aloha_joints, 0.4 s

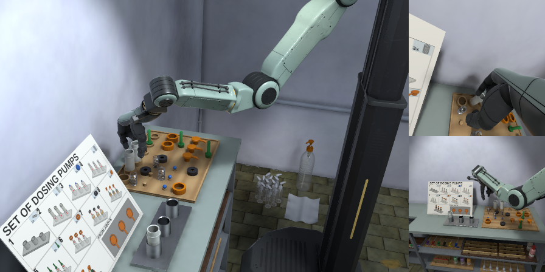R joints -40 36 71 -35 -93 66, 661 339 161, 0 1 -100, 84 -54 -1, 33, tips 20 20 149, 20 92 150, 8 52 90, -14 48 79. Torso joints 742. Camera 267 1446 883, 13 -86 -50, -98 -17 4
[-0.692, 0.627, 1.233, -0.605, -1.624, 1.159, 0.29, 0.020, 0.020, 0.149, 0.020, 0.092, 0.150, 0.008, 0.052, 0.090, -0.014, 0.048, 0.079, 0.742]

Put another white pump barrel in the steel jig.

[-0.576, 0.634, 1.138, -0.625, -1.581, 1.255, 0.29, 0.020, 0.019, 0.149, 0.019, 0.092, 0.150, 0.008, 0.052, 0.089, -0.014, 0.048, 0.079, 0.742]
